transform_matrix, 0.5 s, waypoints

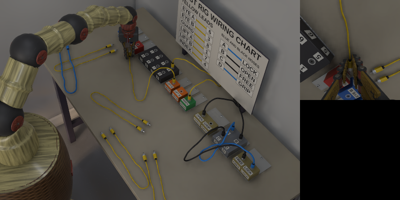R 519 624 22, 2 13 -99, -99 15 1, 13. Base. Camera 354 -866 1502, 11 62 -78, 99 -17 1
matrix: -0.153 -0.988 0.015 0.519 -0.979 0.154 0.135 0.624 -0.135 0.005 -0.991 0.022; gripper: 0.013
base: 0.000 0.000 0.000

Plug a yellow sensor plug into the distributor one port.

matrix: -0.088 -0.994 0.059 0.523 -0.994 0.091 0.065 0.623 -0.070 -0.053 -0.996 0.066; gripper: 0.000
